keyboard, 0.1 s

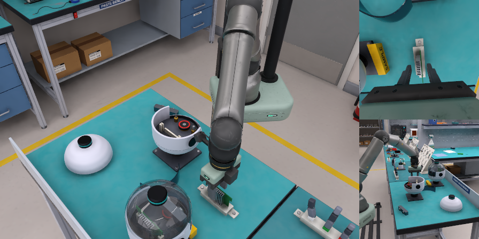R 108 734 517, 0 100 0, 72 0 69, 40. Base. Camera 799, 0 67 74, 100 0 0

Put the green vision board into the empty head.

> f4
